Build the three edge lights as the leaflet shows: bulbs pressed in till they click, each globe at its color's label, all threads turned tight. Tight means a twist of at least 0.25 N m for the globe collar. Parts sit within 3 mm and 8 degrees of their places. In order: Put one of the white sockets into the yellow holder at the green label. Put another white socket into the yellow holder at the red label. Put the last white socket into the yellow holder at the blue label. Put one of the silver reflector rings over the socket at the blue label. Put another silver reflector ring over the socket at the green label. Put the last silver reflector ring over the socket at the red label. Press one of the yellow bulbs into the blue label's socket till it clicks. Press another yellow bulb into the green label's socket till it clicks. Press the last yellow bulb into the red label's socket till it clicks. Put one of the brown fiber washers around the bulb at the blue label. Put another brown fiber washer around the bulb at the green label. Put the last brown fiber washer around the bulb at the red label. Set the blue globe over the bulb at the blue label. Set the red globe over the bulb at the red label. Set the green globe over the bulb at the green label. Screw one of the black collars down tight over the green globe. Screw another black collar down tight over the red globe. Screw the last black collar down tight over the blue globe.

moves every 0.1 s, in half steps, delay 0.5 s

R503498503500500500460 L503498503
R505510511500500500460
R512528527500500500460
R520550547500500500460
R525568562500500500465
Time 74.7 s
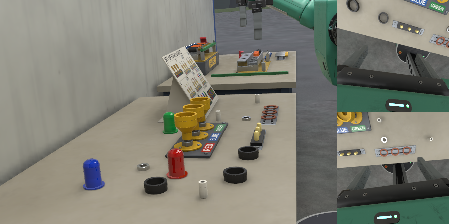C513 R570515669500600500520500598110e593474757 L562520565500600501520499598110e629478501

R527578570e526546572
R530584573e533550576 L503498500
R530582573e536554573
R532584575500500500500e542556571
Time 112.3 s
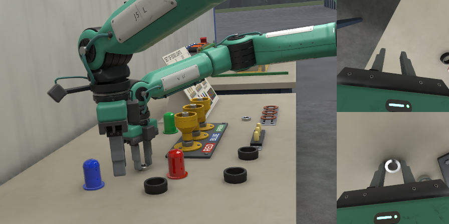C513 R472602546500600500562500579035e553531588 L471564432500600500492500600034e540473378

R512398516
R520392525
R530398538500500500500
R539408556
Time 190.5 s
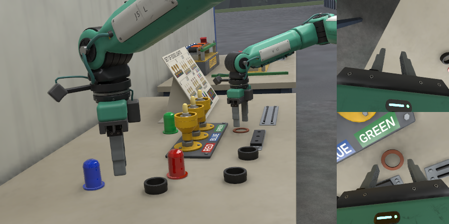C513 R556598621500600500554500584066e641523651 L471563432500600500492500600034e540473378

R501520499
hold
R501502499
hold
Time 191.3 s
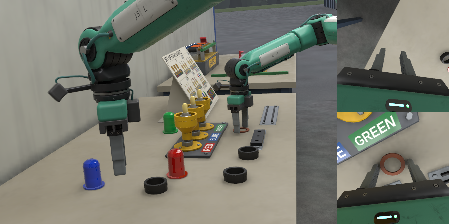C513 R556604621500600500554500584066e640523651 L471563432500600500492500600034e540473378

hold
R501486499
R499462496
R485436484
R466418469
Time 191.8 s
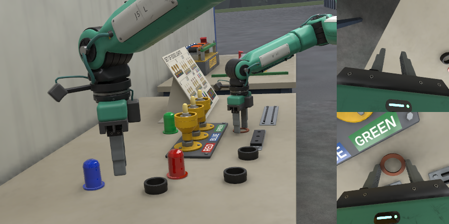C513 R556604621500600500554500584057e640523651 L471563432500600500492500600034e540473378

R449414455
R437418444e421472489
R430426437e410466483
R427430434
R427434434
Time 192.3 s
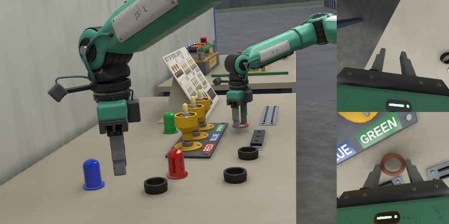C513 R553595619499600500554500584057e637521651 L471563432500600500492500600034e540473378

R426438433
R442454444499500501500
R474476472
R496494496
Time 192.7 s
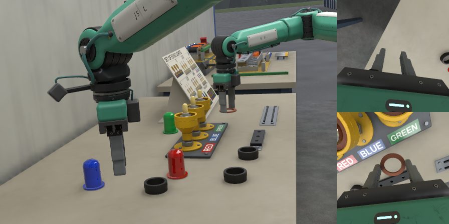C513 R540578607500600501554500584056e620515647 L471564432500600500492500600034e540473378

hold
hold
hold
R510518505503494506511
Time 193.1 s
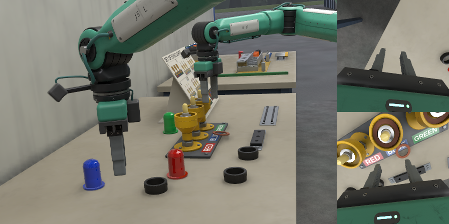C513 R527568596500600500554500584055e607511643 L471564432500600500492500600034e540473378

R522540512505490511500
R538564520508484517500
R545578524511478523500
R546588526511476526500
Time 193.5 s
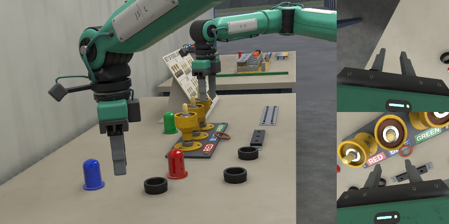C513 R526567595499600500554500584055e606511642 L471563432500600500492500600034e540473378

R540588522511476526500
R528574515508480520500
R514556506507486513500e521516505
R506530500504492507500
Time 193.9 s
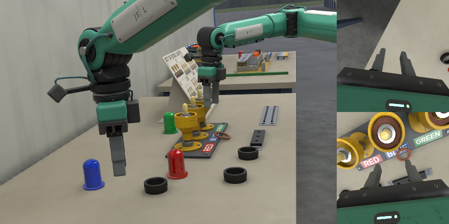C513 R531577598490599504546501589066e616517646 L471563432500600500492500600034e540473378

hold
hold
hold
R499510501
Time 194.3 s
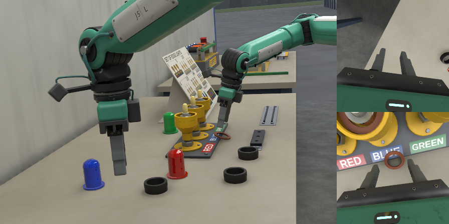C513 R538594602473596508531501595066e627523649 L471563432500600500492500600034e540473378

R496520501500502500500
R496522501
R496516501
hold
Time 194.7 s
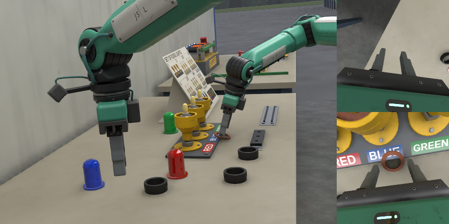C513 R538597602471595509529500596066e628523649 L471563432500600500492500600034e540473378

hold
hold
R501498499501500501488
hold
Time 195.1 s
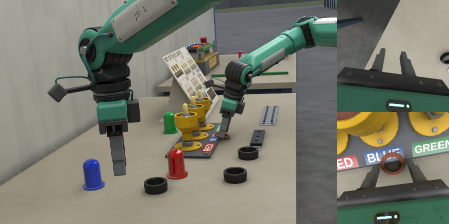C513 R537601603471595509530500595066e626524649 L471563432500600500492500600034e540473378

hold
hold
R501486499499500499500
R501462499499500496500
R501434499497500494500
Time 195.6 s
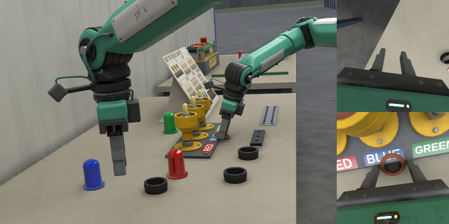C513 R536601603471595509530500595058e626525649 L471563432500600500492500600034e540473378

R502410496497500491500
R499396496498500489500
R495390491498500489500e476456492
R486394485496500487500
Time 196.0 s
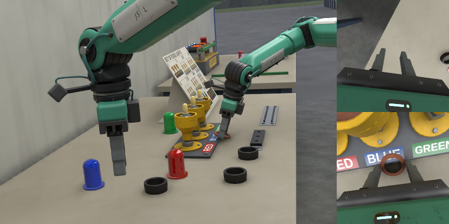C513 R536600602472595509530500595057e626525649 L471563432500600500492500600034e540473378

R477398478496500487500
R461418468498500489500
R448440456496500490500
R434460447496500490500
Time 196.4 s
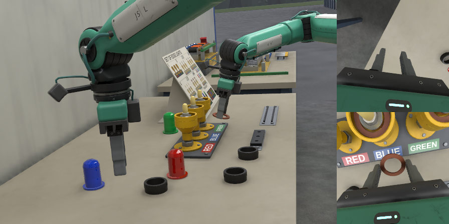C513 R536578602479597507530500595057e625517649 L471563432500600500492500600034e540473378

R423470438496500490500e394474449
R421482437498500489500
R428494441497500491500
R443516454497500491500
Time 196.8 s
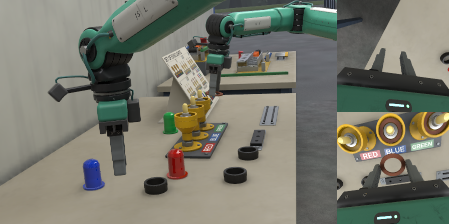C513 R528561595487599504530500595057e612509644 L471563432500600500492500600034e540473378

R463540469497500494500
R482554484497500494500
R495554494
R500542500
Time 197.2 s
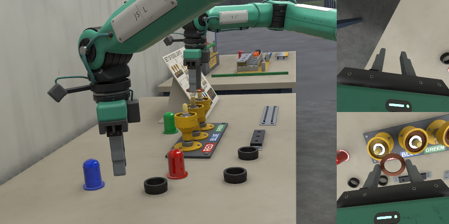C513 R513557584495600502530500595057e596506636 L471564432500600500492500600034e540473378

R503520500
hold
hold
hold
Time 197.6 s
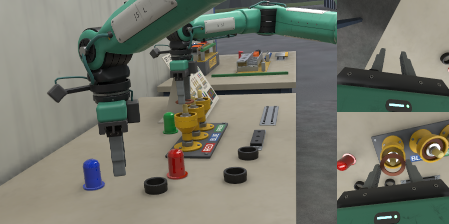C513 R506565578500600500530500595057e585508629 L471564432500600500492500600034e541473378

hold
hold
R503498503
hold
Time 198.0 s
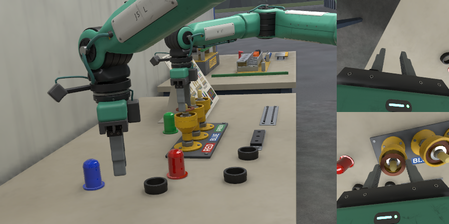C513 R506570578500600500530500595057e584511629 L471563432500600500492500600034e541473378

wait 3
R503502500
R501504501
R501506501
R503508500
R503508500
R503508500
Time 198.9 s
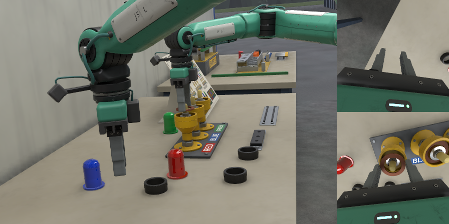C513 R506570579500600500530500595057e584511629 L471564432500600500492500600034e541473378

R503508500
R503510500
R503508500
R503506500
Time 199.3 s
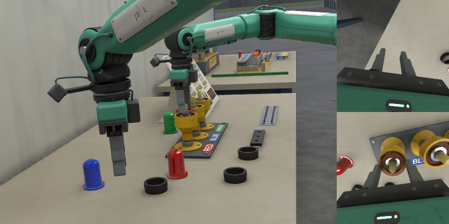C513 R506571579500600500530500595057e584512629 L471564432500600500492500600034e541473378

hold
hold
R501500501500500500510
R501498501500500500509
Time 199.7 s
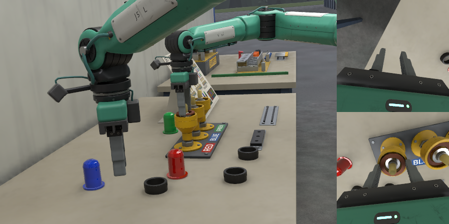C513 R506573579500600500530500595057e584513629 L471564432500600500492500600034e541473378

hold
hold
R503496500
R501476499e500484497
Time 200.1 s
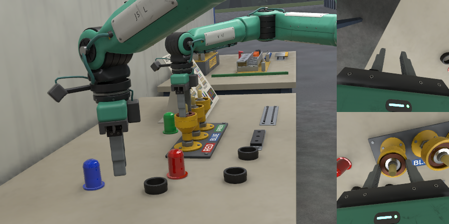C513 R506574579500600500530500595057e584513629 L471563432500600500492500600034e541473378

R499452496500498503500
R486430485501496507500
R471426472503496509500
R450434456503496509500
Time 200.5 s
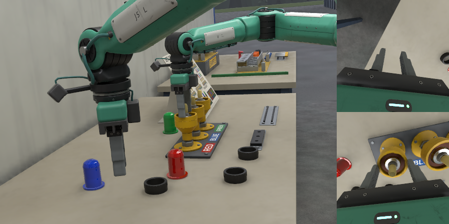C513 R506574579500600500530500595066e584513629 L471564432500600500492500600034e541473378

R433448440502496511500
R422466431501496513500
R417478427501496513500
R416486425504496513500
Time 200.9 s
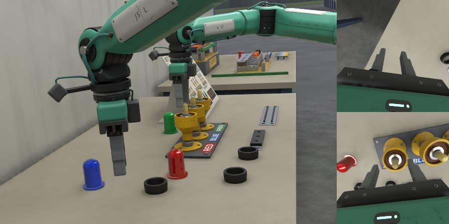C513 R503562576496600501528500596066e582507627 L471563432500600500492500600034e541473378

R418490424504496513500e436496412
R418496424502496514500e442498409
R416498425502496514500
R417504427502496514500
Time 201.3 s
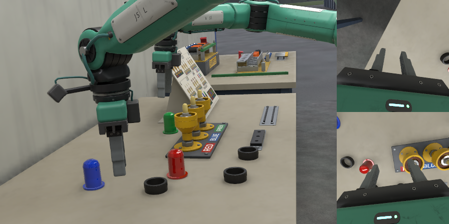C513 R487554562488599502525501597066e570504614 L471564432500600500492500600034e541473378

R417506427502496514500
R417514427502494514500
R419524428502494514500
R426544435502496514500
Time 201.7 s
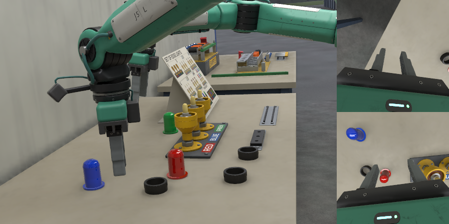C513 R471553548481598504523501597066e560503600 L471564432500600500492500600034e541473378

R435564446502496514500
R452582460502496514500
R468590475504496513500
R485580490502496511500
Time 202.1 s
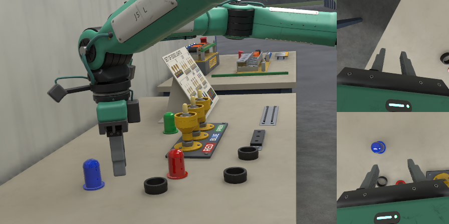C513 R451556531471596505519501598066e549507572 L471564432500600500492500600034e541473378

R494562497
R501532501500500506500
R503510500500500503500
hold
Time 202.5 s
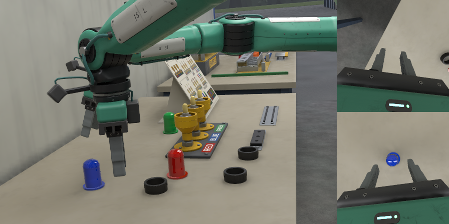C513 R440569522464593506516500599066e546515558 L471564432500600500492500600034e541473378

hold
hold
R506498503
R506506503500500500497
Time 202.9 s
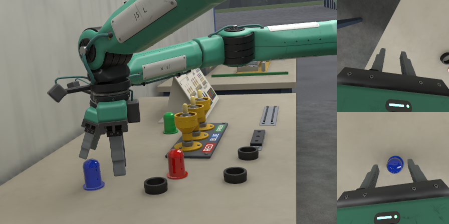C513 R438580521460591506515500599066e545522555 L471564432500600500492500600034e541473378

R504520504
R503536503
R503544503
R504544502
R504540502
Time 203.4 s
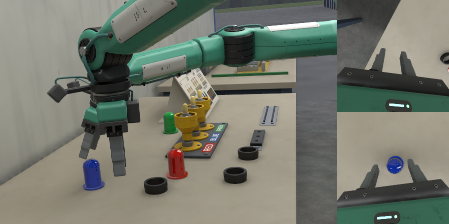C513 R438580521460591506515500599065e545523556 L471564432500600500492500600034e541473378

R504532502
R506524503
R506514503
R504504502
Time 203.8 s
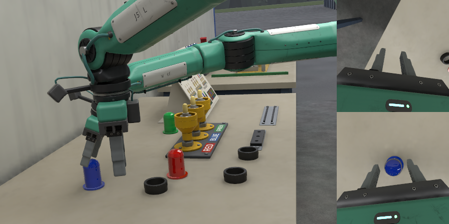C513 R438588521460591506515500599063e545528554 L471564432500600500492500600034e541473378

hold
hold
hold
hold
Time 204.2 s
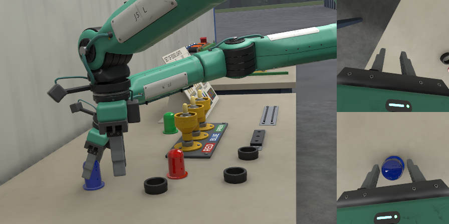C513 R438595521460591506515500599063e546531553 L471564432500600500492500600034e541473378

hold
R507496502
hold
R506496503
R506496503
hold
R504496502500500500478
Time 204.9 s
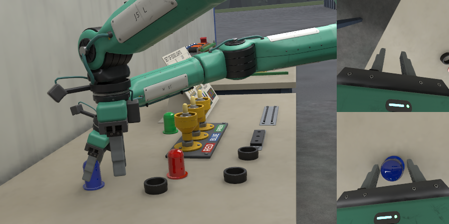C513 R438595521460591506515500599063e546531553 L471564432500600500492500600034e541473378

hold
hold
hold
R506494503
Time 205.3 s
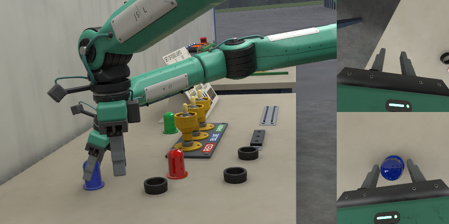C513 R438595521460591506515500599063e546531554 L471564432500600500492500600034e541473378

R510476507
R515454516
R531434534
R549428552
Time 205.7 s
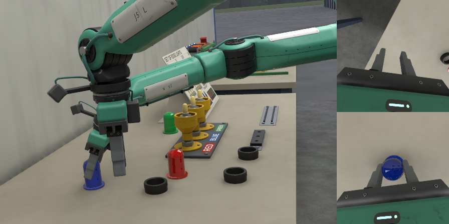C513 R438595521460591506515500599045e546531553 L471564432500600500492500600034e541473378

R562430568
R567438574
R570446577500500500500
R570452577
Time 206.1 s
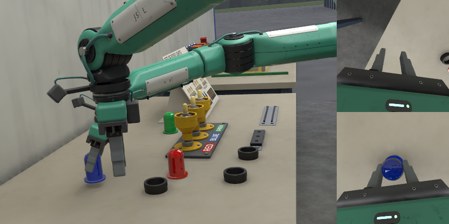C513 R441588524460591506515500599045e546525563 L471564432500600500492500600034e541473378

R571454581
R572454583
R572458583
R572458583
